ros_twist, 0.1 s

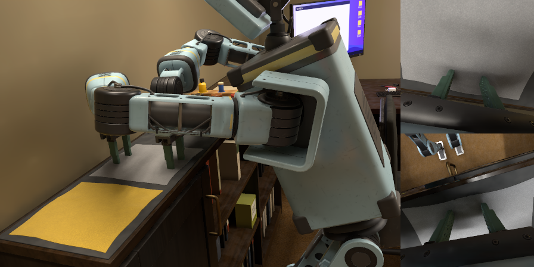R 363 130 14, 0 0 -100, 3 100 0, 54. L 549 125 14, 1 0 -100, 3 100 0, 52. Base. Camera -104 998 429, 38 -86 -33, -92 -37 -10

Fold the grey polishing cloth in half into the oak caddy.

right_twist: {linear: {x: 0.000, y: 0.000, z: 0.000}, angular: {x: 0.00, y: 0.00, z: 0.00}}
right_gripper: {position: 0.052}
left_twist: {linear: {x: 0.001, y: -0.004, z: 0.000}, angular: {x: -0.02, y: -0.03, z: 0.00}}
left_gripper: {position: 0.050}
cmd_vel: {linear: {x: 0.000, y: 0.000}, angular: {z: 0.00}}
